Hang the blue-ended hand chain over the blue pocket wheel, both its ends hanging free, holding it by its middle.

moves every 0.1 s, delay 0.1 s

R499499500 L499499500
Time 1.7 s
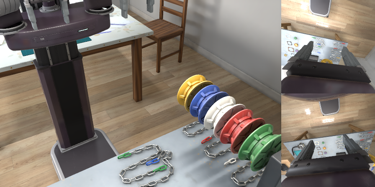C538 R426581449500600500585500553094e374489478 L496580469499600500585501553094e461489518

B502502500
B506507500
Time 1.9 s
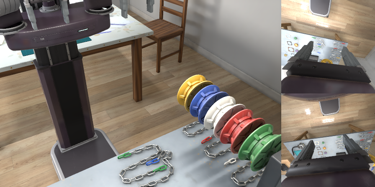C538 R426581448500600500585500553094e374489478 L496580469499600500585501553094e461489518

R501500501 B512514499
B519522499
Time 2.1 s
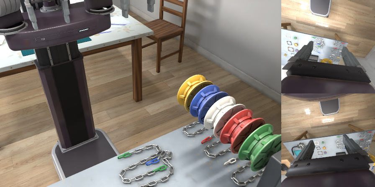C538 R427581448500600500585500553094e376489478 L497580469499600500585500553094e462489518

L506502500 B525529499
B530535499
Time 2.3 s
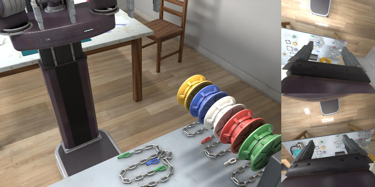C538 R434581447500600500585500552094e382489477 L504580468500600500585500552094e468489517

B535539498
B539544498
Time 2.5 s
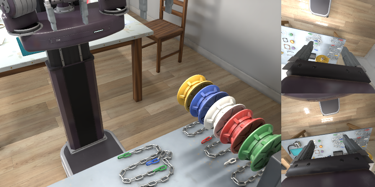C538 R446581445500600500585500552094e391489476 L516580466499600500585501552094e478489515

R500500499 B541547498
B543550498
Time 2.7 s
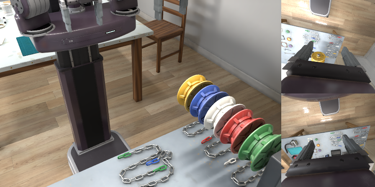C538 R461581442500600500586500552094e410489472 L532580462499600500586501552094e497489512

B545551498
B546552498
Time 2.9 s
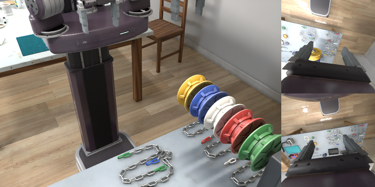C538 R472582440500600500586500552094e418489471 L542580460499600500586501552094e504489510

B545552498
B543550498
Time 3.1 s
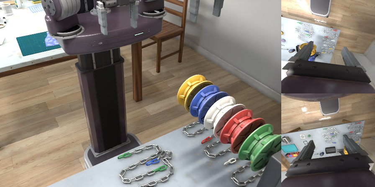C538 R487582437500600500586500551094e432489469 L557580457499600500586501551094e519489507

B541546498
B538542498
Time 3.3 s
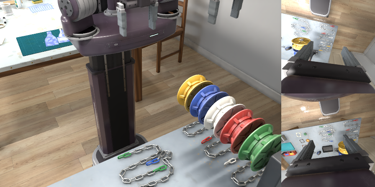C538 R502582435500600500586500551094e446489466 L572581454499600500586501551094e533489505

B533538498
B528533498
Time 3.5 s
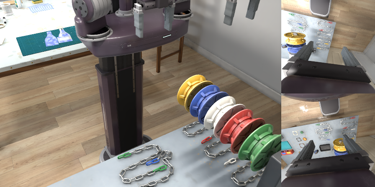C538 R516582432500600500586500551094e464489463 L586581451499600500586501551094e551489501

B523526499
B518520499
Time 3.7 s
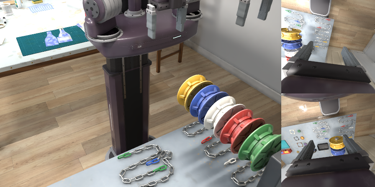C538 R522582431500600500586500551094e468489462 L592581450499600500586501551094e555489500

B511513499
hold
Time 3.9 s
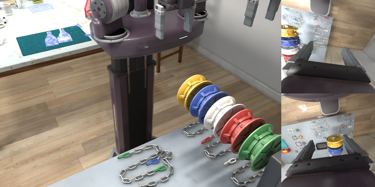C538 R527582430500600500586500551094e474489461 L597581449499600500586501551094e561489499

hold
hold
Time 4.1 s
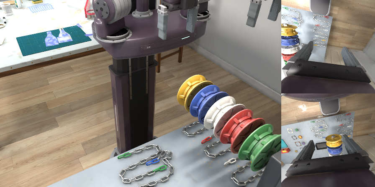C538 R528582430500600500586500550094e475489461 L598581448499600500586501550094e563489499

hold
hold
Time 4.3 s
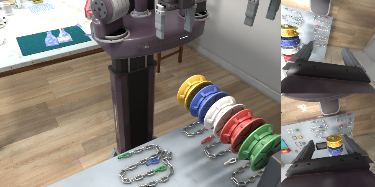C538 R526581430500600500586500550094e475489461 L596580449499600500586501550094e563489499

hold
hold
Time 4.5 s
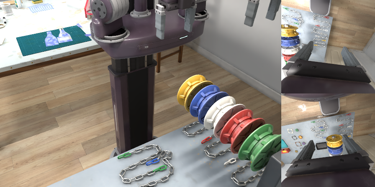C538 R526582430500600500586500550094e476489461 L597580449499600500586501550094e563489499

hold
hold
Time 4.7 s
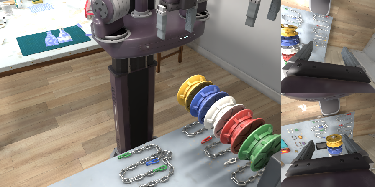C538 R527582430500600500586500550094e476489461 L598581448499600500586501550094e563489499

R496504498500498500494
R495510494500495500487
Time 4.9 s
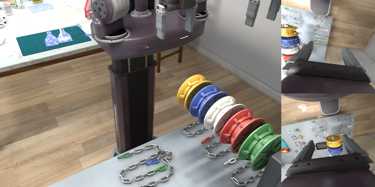C538 R526582429500600500586500551088e476489461 L597580449499600500586501550094e563489499

R493519488499492500500
R490527483499488499494
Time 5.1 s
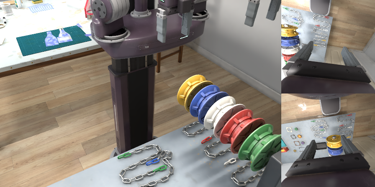C538 R525585428500600500584500555081e477489460 L597580449499600500586501550094e563489499

R486534479499484499500
R484539477499483499494
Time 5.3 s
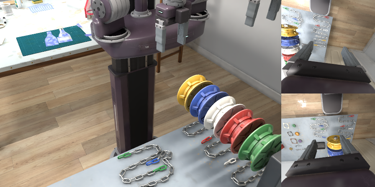C538 R522594422501600500575499566075e482490455 L597580449499600500586501550094e563489499

R484541475498482499500
R484541475498481499493
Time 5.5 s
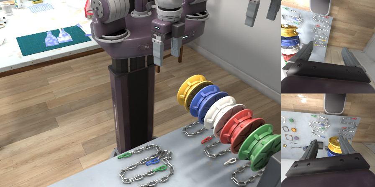C538 R519603417501600500566499575069e487492448 L597580449499600500586501550094e563489499

R485542475498481499500
R486543476498481499493
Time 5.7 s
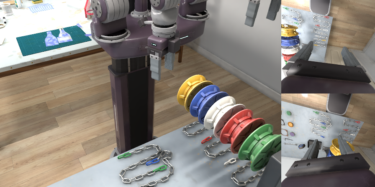C538 R517610413502600500558499582062e489493444 L597580448499600500586501550094e563489499

R488543477498480499500
R490544478498480499493
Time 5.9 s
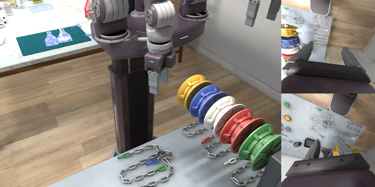C538 R514620408503600500545498589055e494498435 L597580448499600500586501550094e563489499

R492545478498480498500
R493545479498480498493
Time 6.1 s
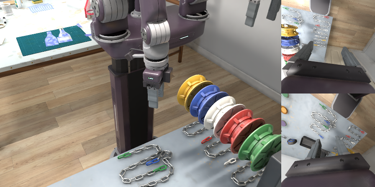C538 R512630403504600500531498595048e497504425 L597581448499600500586501550094e563489499

R496546481498479499500
R500546483498479499493
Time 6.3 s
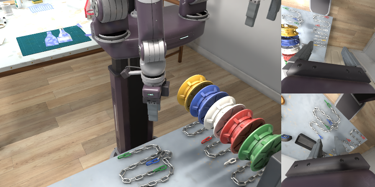C538 R511643397505600501512498599041e499518413 L597580448499600500586501550094e563489499

R505546485498479498500
R510546488499479498500
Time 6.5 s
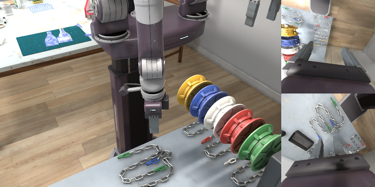C538 R512653394506600501496499600034e500528409 L597580448499600500586501550094e563489499

R515545490499479499500
R518546491499479498500
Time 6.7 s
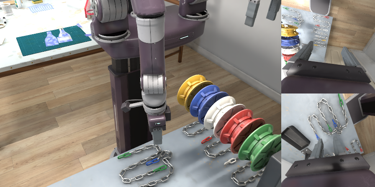C538 R514661392507600502485499599034e501533408 L597580448499600500586501550094e563489499

R519546492499479498500
R518545492499479498497
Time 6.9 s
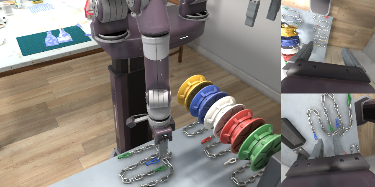C538 R518671390507600504470499595034e503544405 L597581448499600500586501550094e563489499

R517541493499481498500
R515535494500484498500
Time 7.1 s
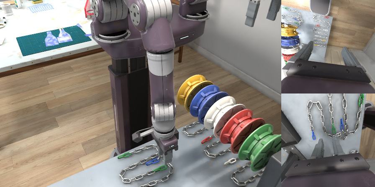C538 R522683388507600505452499588031e507559403 L597580448499600500586501550094e563489499

R511524495499489498500
R507515497499493499500
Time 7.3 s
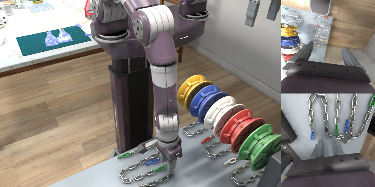C538 R524689387508600507446499584031e508563403 L597580448499600500586501550094e563489499

R503506499
hold
